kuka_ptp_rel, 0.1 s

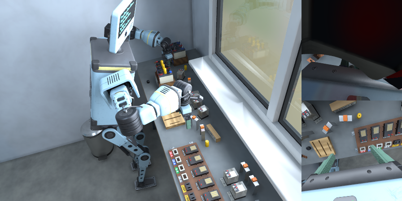R joints 29 105 -6 125 105 -85 32, 333 -436 204, 0 1 -100, 0 -100 -1, 110. L joints 101 64 -101 100 -96 73 -133, 463 383 19, 0 0 -100, 16 -99 0, 14. Torso joints 467. Base. Camera 96 -1275 1113, 7 76 -65, 96 -22 -15

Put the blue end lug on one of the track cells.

R: PTP_REL {A1 0.13, A2 0.01, A3 -0.13, A4 0.01, A5 0.00, A6 0.01, A7 -0.02}
L: PTP_REL {A1 0.61, A2 0.31, A3 0.40, A4 0.49, A5 0.35, A6 0.90, A7 0.04}
L: GRIP(0.4)
